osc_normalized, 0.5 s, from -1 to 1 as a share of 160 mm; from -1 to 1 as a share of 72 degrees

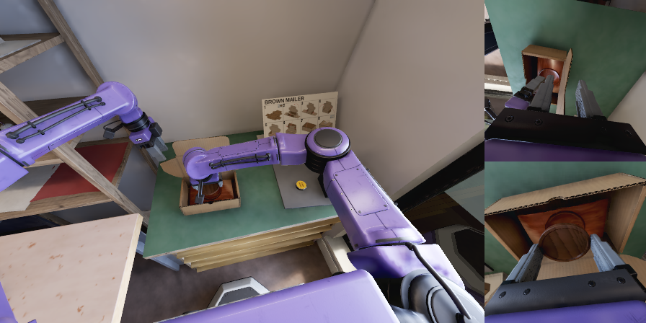R 509 46 111, 28 -1 -96, 3 100 0, 84. L 586 189 245, -1 -17 -99, 100 -4 0, 40. Base. Head -11 49. Camera 127 -15 664, 65 -13 -75, -20 -98 0

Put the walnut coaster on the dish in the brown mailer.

[0.102, 0.008, -0.386, 0.000, 0.000, -0.007, -0.57, 0.000, 0.000, 0.000, 0.000, 0.000, 0.000, 0.15, 0.000, 0.000, 0.000, 0.000, 0.000]
